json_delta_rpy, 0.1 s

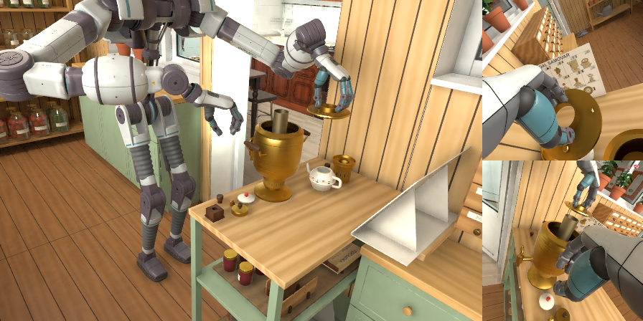R 562 -120 270, 4 28 -96, 66 71 24, 25, tips 22 35 154, 33 81 155, 9 81 155. L 794 153 363, 2 -6 -100, -99 -15 -1, 53, tips 21 -21 153, 34 -94 154, 8 -94 154. Base. Camera 1365 -955 708, -59 68 -43, 74 67 5

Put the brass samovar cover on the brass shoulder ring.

{"left": {"position": {"x": -15.1, "y": -14.0, "z": 3.3}, "rotation": {"roll": 0.1, "pitch": 0.0, "yaw": -0.2}, "grip": 0.32}}
